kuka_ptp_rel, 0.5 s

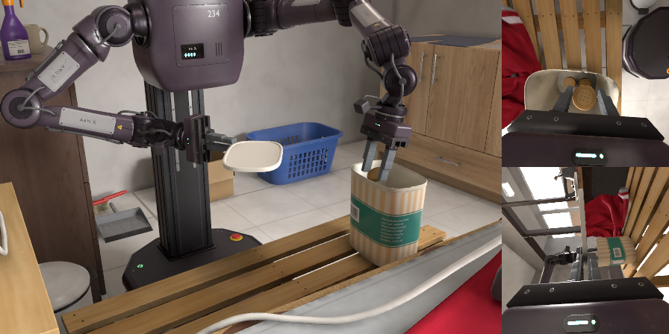R joints 1 57 -72 131 50 -4 -70, 405 -70 803, 89 46 0, 0 0 -100, 8. L joints 99 23 -120 58 -67 32 -149, 613 186 749, -5 -20 -98, -99 11 3, 48. Torso joints 562. Camera 1361 -563 1143, -81 47 -35, 50 86 -2

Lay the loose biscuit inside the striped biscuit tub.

R: PTP_REL {A1 -0.04, A2 0.03, A3 -0.02, A4 0.03, A5 0.04, A6 0.05, A7 -0.03}
R: GRIP(0.0)
L: PTP_REL {A1 -9.12, A2 -3.61, A3 -2.07, A4 -7.49, A5 6.98, A6 -0.70, A7 -0.71}
L: GRIP(47.1)
